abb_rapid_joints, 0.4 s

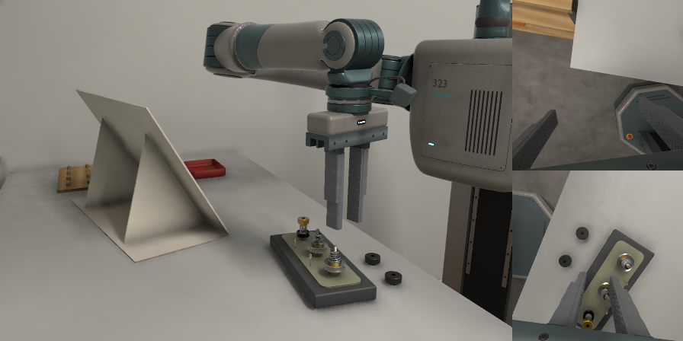R joints 101 13 -89 104 -79 91 1, 520 33 100, 0 0 -100, 100 -1 0, 36. L joints -15 129 23 122 124 -74 40, 446 372 197, 0 0 -100, 0 -100 0, 128. Torso joints 556. Base. Camera 1051 489 361, -60 -76 -26, -79 62 -1
T_ROB_R: MoveAbsJ [100.8,13.1,-89.4,103.5,-79.3,90.6,0.9], vmax, fine, tool0;
T_ROB_R: g_MoveTo 35.7;
T_ROB_L: MoveAbsJ [-15.5,129.2,23.4,121.9,124.4,-73.8,40.4], vmax, fine, tool0;
T_ROB_L: g_MoveTo 128.0;
Set_torso [556.1];
Set_base [0.0,0.0,0.0];

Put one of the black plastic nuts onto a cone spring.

T_ROB_R: MoveAbsJ [98.7,5.1,-92.0,103.6,-82.0,86.7,8.5], vmax, fine, tool0;
T_ROB_L: MoveAbsJ [-15.5,129.2,23.5,121.8,124.5,-73.8,40.5], vmax, fine, tool0;
Set_base [0.0,0.1,0.0];
